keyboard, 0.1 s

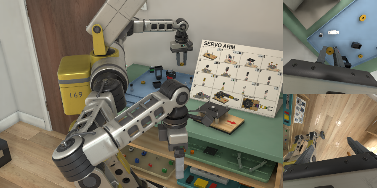R 59 627 793, 0 100 0, 9 0 -100, 110. L 171 750 1760, 0 100 0, -99 0 -16, 23. Base. Camera 876, -3 46 89, 100 6 0

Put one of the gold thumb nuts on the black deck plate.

L> a1 r1 s8 q4 x12
